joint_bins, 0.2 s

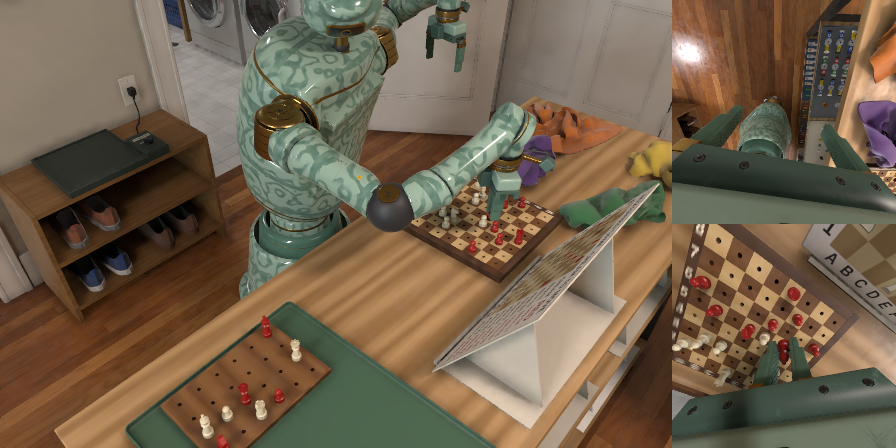R joints 100 22 -69 89 135 -139 87, 574 -97 868, -1 -1 -100, 51 -86 0, 16. L joints 126 113 -70 140 -137 162 -158, 263 428 946, 0 0 -100, 89 -46 0, 110. Torso joints 153. Base. Camera 742 -1084 1630, -38 67 -64, 88 47 -3

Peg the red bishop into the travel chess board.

129 95 132 86 112 128 116 1 127 128 131 127 128 129 127 255 126 128 128 128
